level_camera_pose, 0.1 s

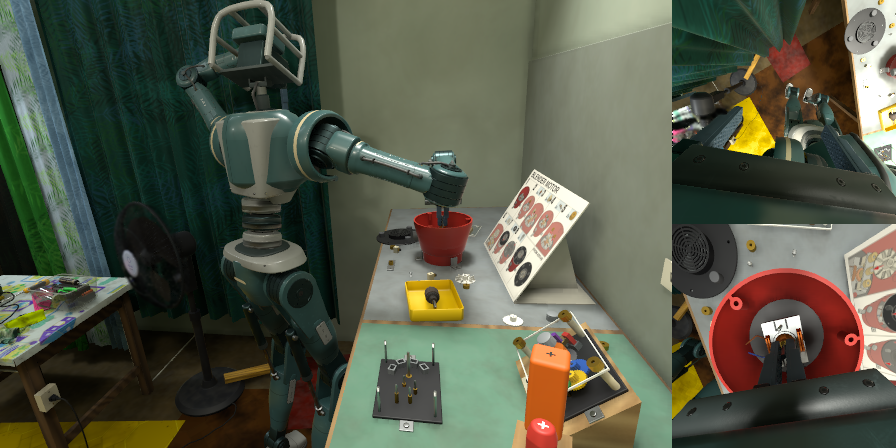R 314 409 1220, 4 98 21, 98 0 -21, 8. L -224 18 1496, 0 100 0, 69 0 -72, 110. Base. Camera 541, -2 30 95, 100 8 0
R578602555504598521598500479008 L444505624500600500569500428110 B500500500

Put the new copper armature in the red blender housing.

R578602555504598521598500479022
